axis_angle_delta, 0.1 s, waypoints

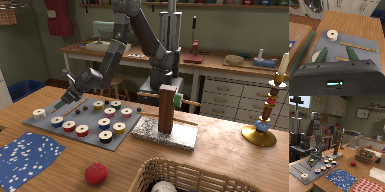R 558 -379 89, 11 -77 -63, -97 -22 10, 63. Base. Camera 1212 255 570, -84 -27 -48, -31 95 0

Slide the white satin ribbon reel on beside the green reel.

position: 3.1 -8.1 -1.2; rotation: 0.76 -0.48 -0.43 7.4
base: 0.0 0.0 0.0
